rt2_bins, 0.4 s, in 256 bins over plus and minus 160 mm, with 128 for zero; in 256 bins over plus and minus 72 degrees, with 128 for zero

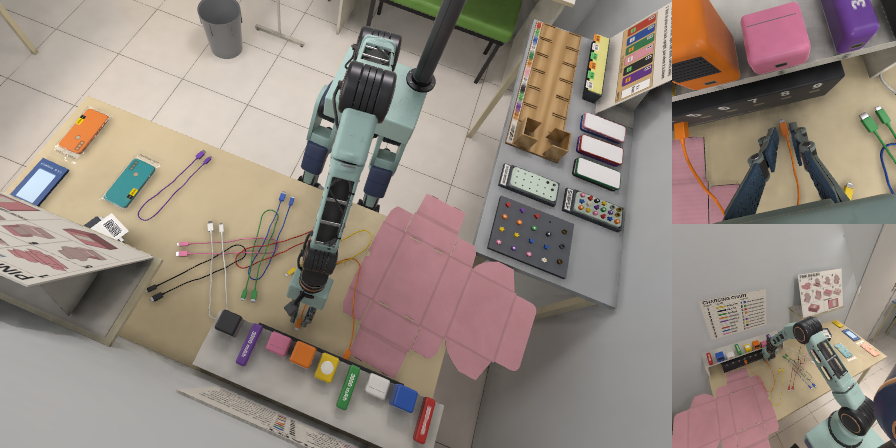R 670 56 44, 35 -1 -94, 0 -100 1, 22. Base. Camera 819 102 1105, -38 -4 -92, -34 93 10

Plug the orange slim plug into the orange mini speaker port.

0 128 129 122 128 128 131 214 128 128 128
